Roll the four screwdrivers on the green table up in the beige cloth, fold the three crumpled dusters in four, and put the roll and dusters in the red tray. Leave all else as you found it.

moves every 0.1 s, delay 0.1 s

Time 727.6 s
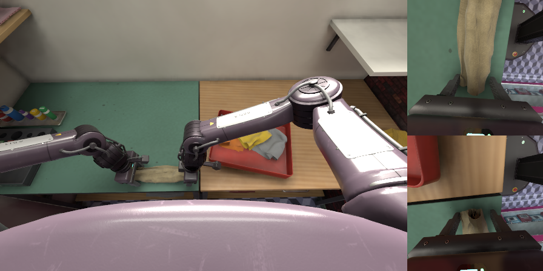C560 R485669300486599500501500400070e561567310 L434669300511599500501500400068e376560262 E500560

hold
R501500499500500501497 L501500499500500500497
hold
R501500499500500500497 L501500499500500500497
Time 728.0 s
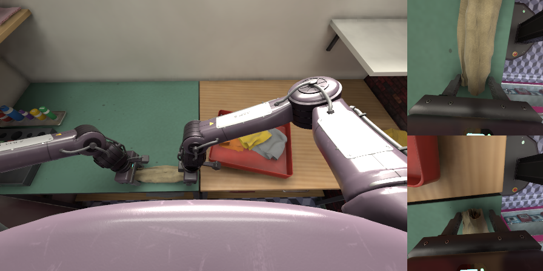C560 R485669300486599500501500400064e561567310 L434669300511599500501500400063e376560262 E500560

hold
R501500499500500500497 L501500499500500500497
hold
R501500500500500500497 L501500499500500500497
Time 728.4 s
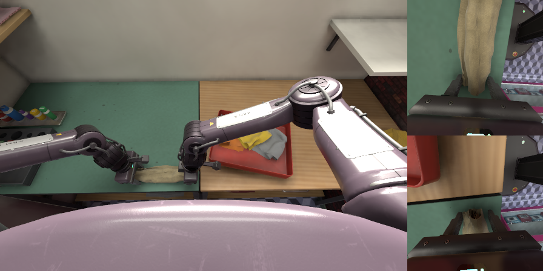C560 R485669300486599500501500400059e561567310 L434669300511599500501500400058e376560262 E500560

hold
R501500499500500500497 L500500499500500500497
hold
R500500499500500500497 L501500499500500500497
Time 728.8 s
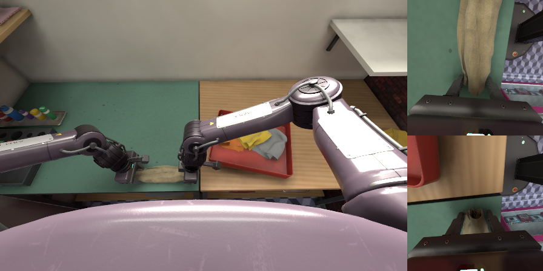C560 R485669300486599500501500400052e561567310 L434669300511599500501500400052e376560262 E500560

hold
R500500499500500500497 L501500500500500500497
hold
R501500499500500501497 L501500499500500500497
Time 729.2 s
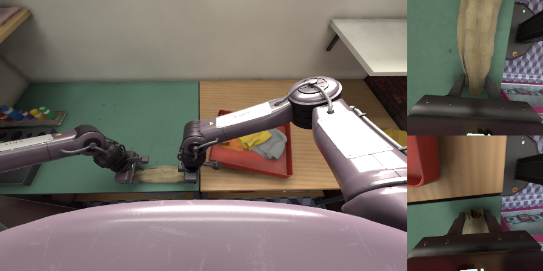C560 R485669300487599500501500400047e561567310 L434669300511599500501500400046e376560262 E500560

hold
R501500499500500500497 L501500499500500500497
hold
R501500499500500500497 L501500499500500500497
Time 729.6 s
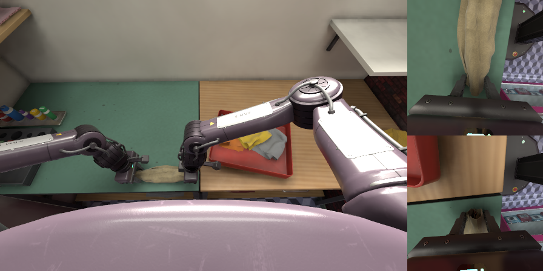C560 R485669300486599500501500400041e561567310 L434669300511599500501500400041e376560262 E500560

hold
R501500499500500500497 L501500499500500500497
hold
R501500499500500500497 L500500499500500500497
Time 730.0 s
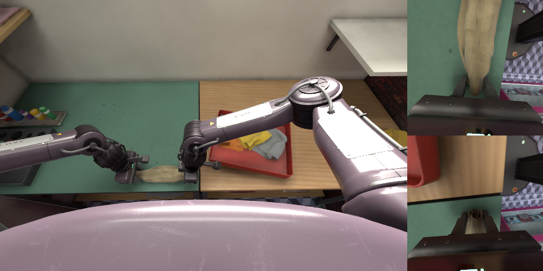C560 R485669300486599500501500400036e561567310 L434669300511599500501500400036e376560262 E500560

Re498497501
R501500499500500500497 L501500499500500500497
hold
R500500499500500500497 L501500499500500500497
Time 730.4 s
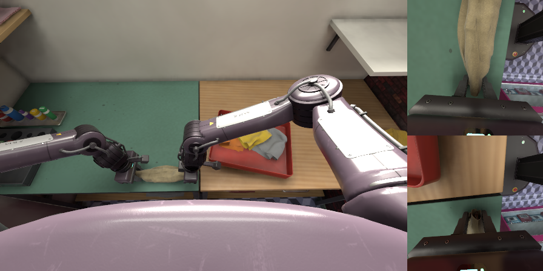C560 R485669300486599500501500400030e560566310 L434669300511599500501500400030e376560262 E500560

hold
R500500499500500501497 L501500499500500500497
hold
R501500499500500500497 L501500499500500500497
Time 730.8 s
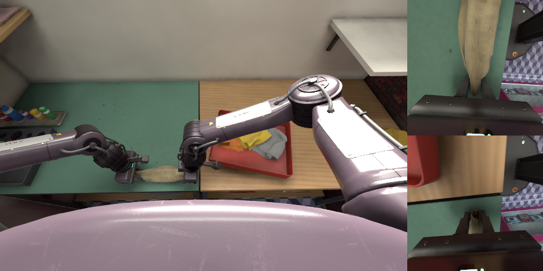C560 R485669300486599500501500400024e560566310 L434669300511599500501500400025e376560262 E500560

hold
R501500499500500500497 L501500499500500500497
hold
R501500499500500500497 L501500499500500500497
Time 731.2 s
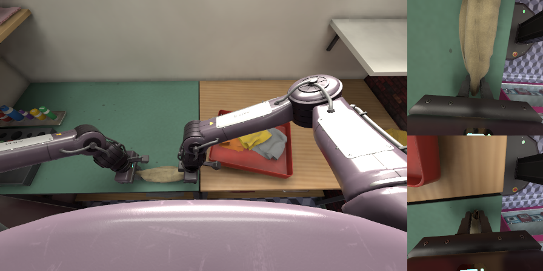C560 R485669300486599500501500400019e561566310 L434669300511599500501500400020e376560262 E500560

hold
R501500499500500500497 L500500499500500500497
Le501498503
R501500498500500500497 L500500499500500501497
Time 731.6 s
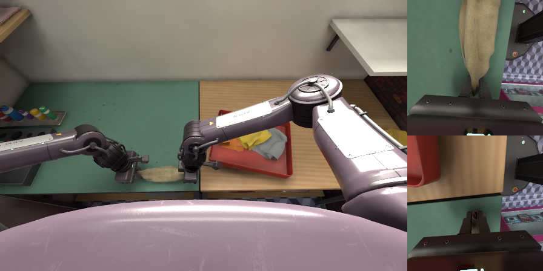C560 R485669300486599500501500400013e560566310 L434669300511599500501500400015e376560262 E500560

hold
R501500499500500500497 L501500499500500500496
hold
R501500500500500500497 L501500499500500500497
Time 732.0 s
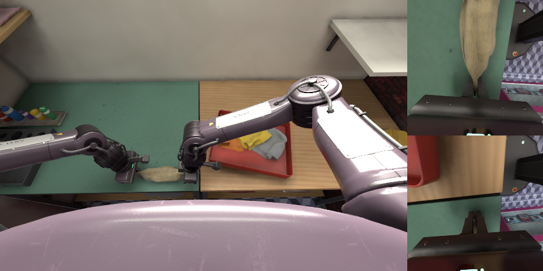C560 R485669300486599500501500400006e560566310 L434669300510599500501500400008e376560263 E500560

hold
hold
R501497500 L501498499
R501494500 L501494499500500500497
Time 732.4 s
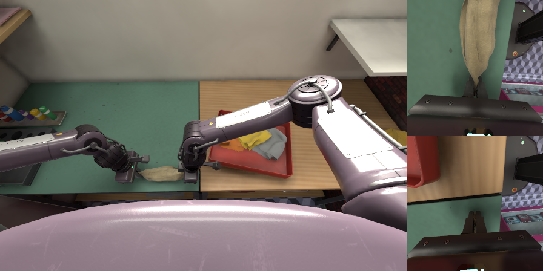C560 R485669300486599499501499400004e560566310 L434669300510599500501500400005e376560263 E500560

R500491499501500501504 L501491499500500500504
R500489499 L501488499
R501488500500500500500 L501487500
R501488500 L501488501
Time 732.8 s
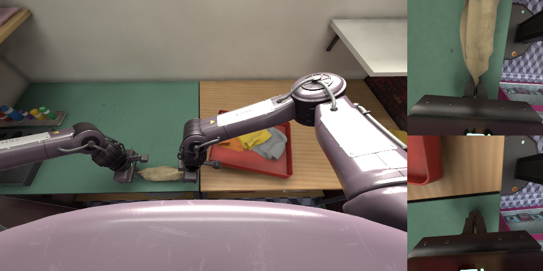C560 R485666300486599500501500400004e561565311 L434666300511599500501500400004e376559261 E500560

R501488500 L501488500
R501488500 L501488500500500499500
R502488500 L501488501
R502488501 L502488501500500498500
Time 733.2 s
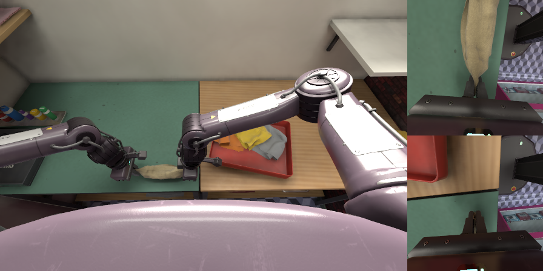C560 R485661300486599500501500400005e562562311 L434661300511599500501500400005e375557260 E500560

R502488501 L502488500
R503488501 L502488500500500499500
R503488501 L503488501500500498500
R503489501 L503489501
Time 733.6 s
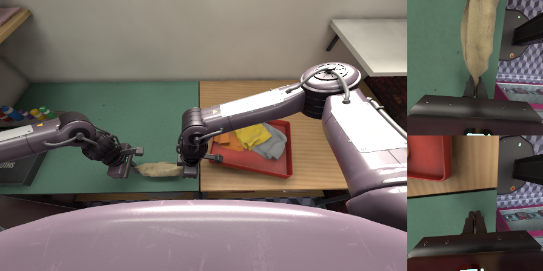C560 R486656301486599500501500400005e564559312 L435656301513599500501500400005e374556258 E500560

R503492500 L503491501500500499500
R502495500 L502494501
R501497500
L501499499
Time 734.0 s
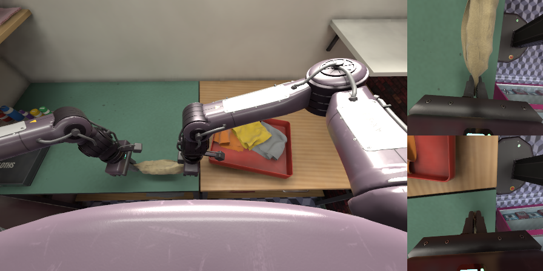C560 R487652302486599500501500400005e565558312 L436652302515599500501500400005e374555257 E500560

hold
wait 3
L502499499
hold
hold
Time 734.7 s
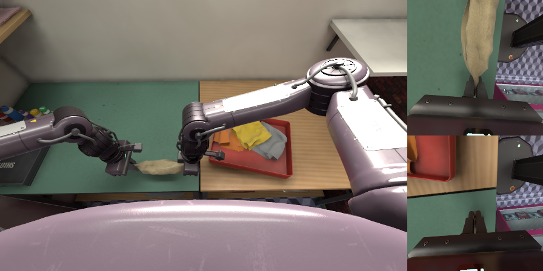C560 R487652302486599500501500400005e565557312 L436652302515599500501500400005e374555258 E500560

hold
R505495500 L505495501
R510491502500501500500 L510491503501501499500
R515487504e513489499 L515487505
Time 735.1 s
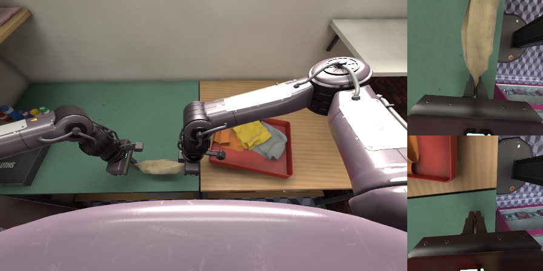C560 R488651302486599500501500400005e566557312 L437651302516599500501500400005e374555258 E500560

R518485504500501500500e518486499 L519485506500501499500
R521489504500501500500 L522488506500502499500
R523493505500502500500 L523492507500502499500e509501522
R524495505500502500500 L524495508500502499500e511500524
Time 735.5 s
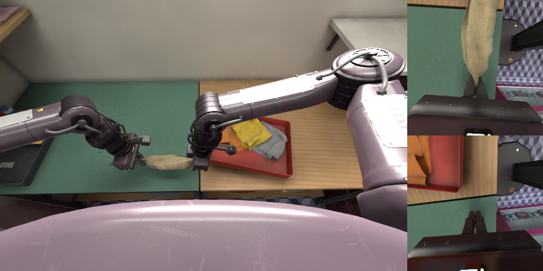C560 R496645305486599500499500400005e573552311 L446645305517598500498500400005e376555264 E500560

R524497504500502500500 L525496508500502499500e511502523
R524497503500502500500 L525497506500502499500
R525497503500502500500 L524497506500501499500
R525497503500502500500 L525497507500501499500
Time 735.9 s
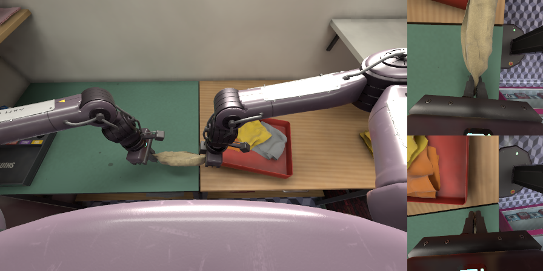C560 R506644307486599500496500400005e584550308 L456644309519598499495500400005e381556274 E500560

R525498503 L525497507500502499500
R525498503500502500500 L525498506500502499500
R525498503 L525498506501502499500
R524499502500502500500 L525498506501502499500
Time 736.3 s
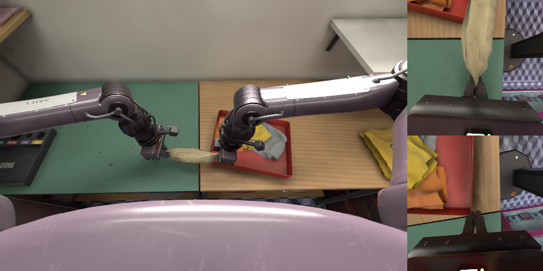C560 R517643309486599501493500400005e594549303 L467644312520598498493500400005e387558283 E500560

R524499502 L525498506500502499500
R525499502500502500500e520495486 L524499505500502499500
R525499502 L524499505500502499500
R525499501501502499500 L525499505500502499500
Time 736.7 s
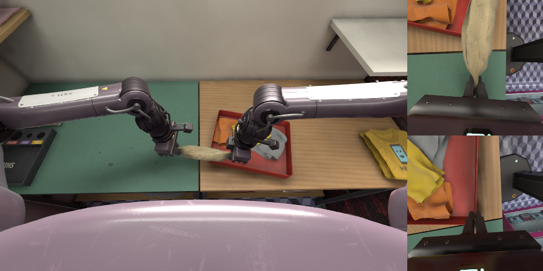C560 R528643310486599501490500401005e604548296 L478643316521598498490500401005e395559291 E500560

R525500500500502499500 L525499504500502499500
R524500501500502500500 L525499504
R524499501 L524499504500501499500e520501513
R525500500500501500500 L524500504501502498500e521501512
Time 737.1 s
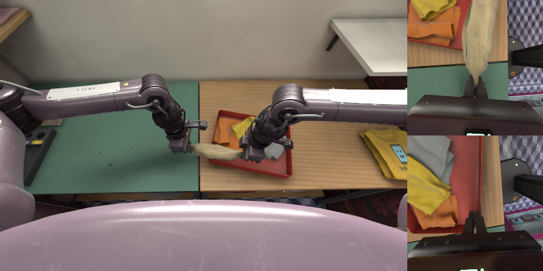C560 R539643311486599502487500401005e612547289 L489643318522597497488500401005e404561298 E500560

R524500501500502500500 L524500504e521502511
R524500501 L524500503500501499500e522501511
R524501500500501499500 L524500503500502499500
R524501500500502499500 L524501504
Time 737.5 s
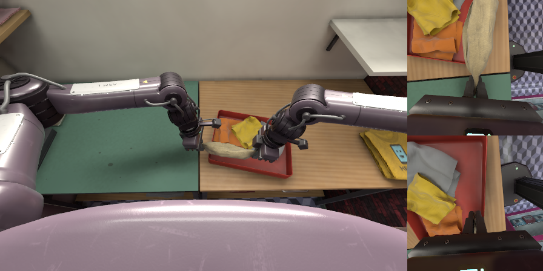C560 R550644312486599502485500401005e619547280 L500644320524597496485500401005e413561303 E500560

R523501500500502500500 L524501504500501499500
R523502500500502500500 L524502502500502499500
R523503500 L523503502500502499500
R522505499500502500500 L522505501500502499500
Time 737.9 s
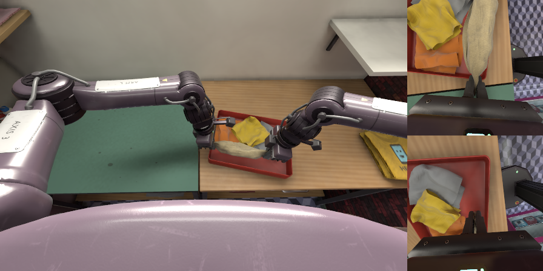C560 R560645313486599502483500402005e624547271 L511645322525597495482500402005e423562307 E500560

R520509498 L519509499500502499500
R514515496501501500500 L514515497
R508519495501501499500e500503500 L508519496
R504516495500501499500e500500503 L503516496
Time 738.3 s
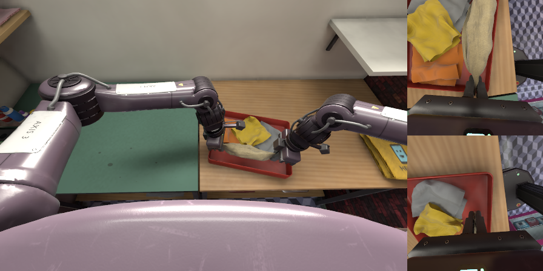C560 R568651312486599503481500402005e627549265 L519650322525597495481500402005e431565308 E500560

R501509497 L501510497
L500504498
L499500498501501500500
hold
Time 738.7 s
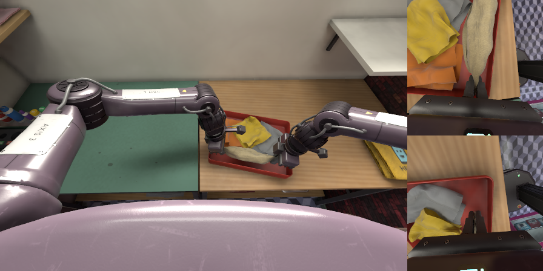C560 R569654311487599503480500402005e627549265 L520655321525597495481500402005e433568308 E500560

R499499499
L499499500
hold
hold
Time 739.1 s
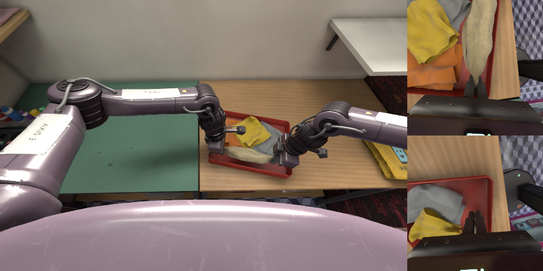C560 R569654311486599503480500402005e626549266 L520654321525597495480500402005e433567308 E500560

R498499499
hold
hold
hold
R499502499 L499502499
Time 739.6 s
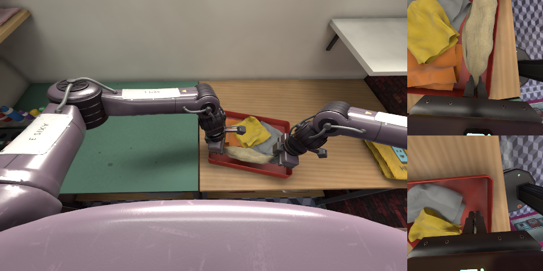C560 R569654311487599503480500402005e626549266 L520654321525597495480500402005e433567308 E500560

R499505499 L499505499
R499508499 L499508498
R499510499 L499510498
R499510498 L499511499
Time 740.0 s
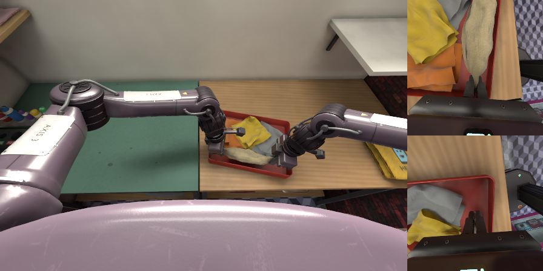C560 R569658311487599503480500402005e626550267 L520657321525597495480500402005e433568308 E500560

R499510498 L499511499
R499511498 L499511498
R499511499 L499511498
R499510499 L499511498
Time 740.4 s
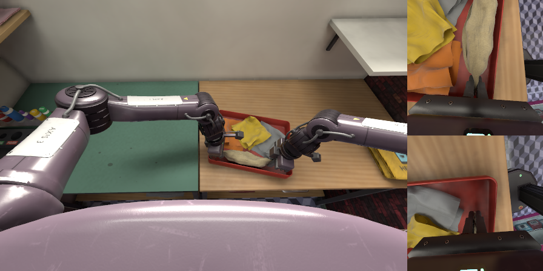C560 R569663311486599502480500402005e625552269 L520663321525597495480500402005e434571307 E500560

R500510498 L499510498
R499507499 L499507499
R499504499 L499504499
hold
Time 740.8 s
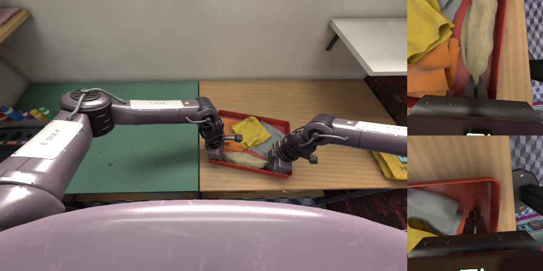C560 R569667311486599503480500402005e624553270 L520667321525597495480500402005e435573306 E500560

hold
hold
hold
hold
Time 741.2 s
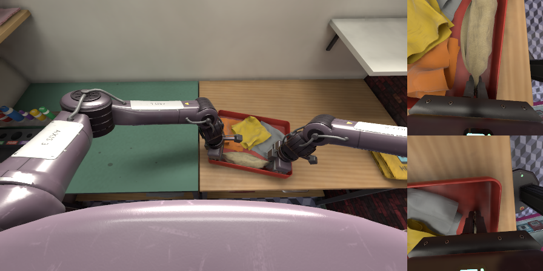C560 R569667311486599503480500402005e624554270 L520667321525597495480500402005e435573306 E500560

L497499500
hold
hold
hold
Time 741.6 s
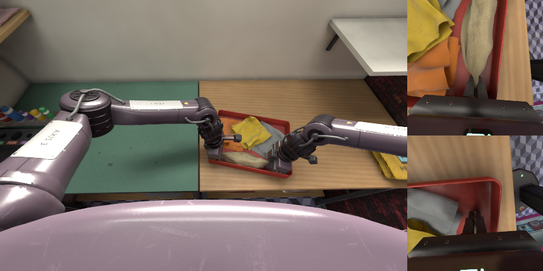C560 R569667311486599503480500402005e624554270 L519667321525597495480500402005e434573306 E500560

R499500499500500500523 L499499499500500500523
hold
hold
hold
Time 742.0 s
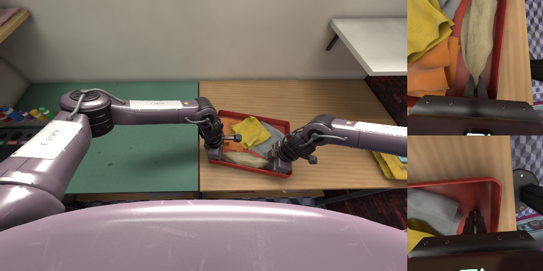C560 R569667311486599502480500402005e624554270 L519667321525597495480500402005e435573306 E500560

hold
hold
hold
hold
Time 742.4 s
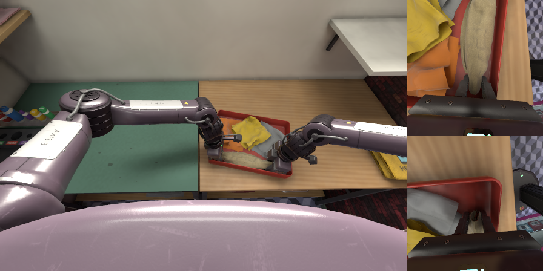C560 R569667311486599502480500402028e624554270 L519667321525597495480500402028e435573306 E500560

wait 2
R501494499 L498495499
R503489499 L496490500
R504484499 L495485501
R505481498 L494481502
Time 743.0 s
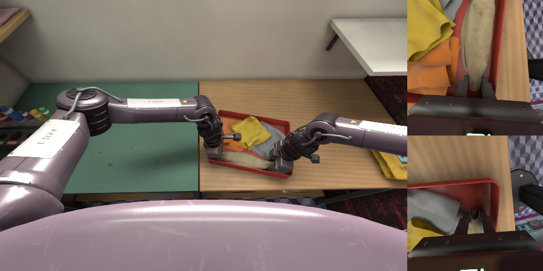C560 R570664311486599502480500402028e625553269 L518664321525597495480500402028e433572307 E500560

R506480498 L494480502
R507481499 L494481501
R507481500 L494481502
R507481499 L494480501
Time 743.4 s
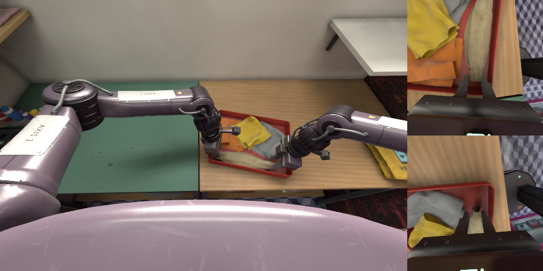C560 R572657311486599503480500402028e627550263 L516657322525597495480500402028e430568307 E500560

R507481498 L494481501
R507481498 L493481501
R508481498 L492481501
R508481498 L492482501
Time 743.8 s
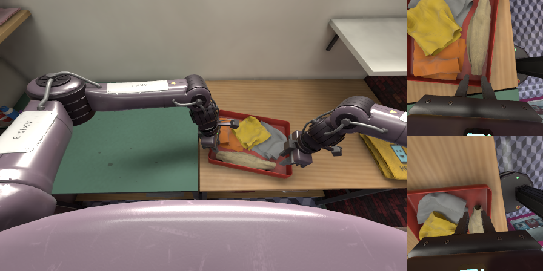C560 R576648311486599503480500402028e629549257 L513647323525597495480501402028e427564308 E500560

R508481498 L492482501
R508483497500500500500 L493482502
R506487498 L494487501
R504492498 L495492500
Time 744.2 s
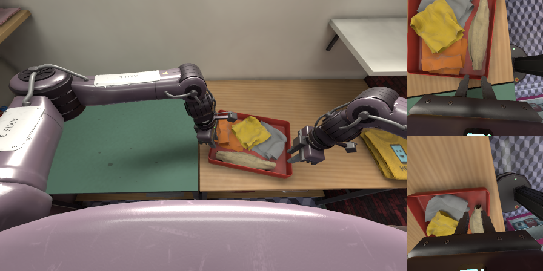C560 R580640310486599503480500402028e631548252 L510640325525597495480500402028e423560308 E500560

R502495499 L498496499
L499498499
hold
hold
R503497499500500500540 L493497498500500499540
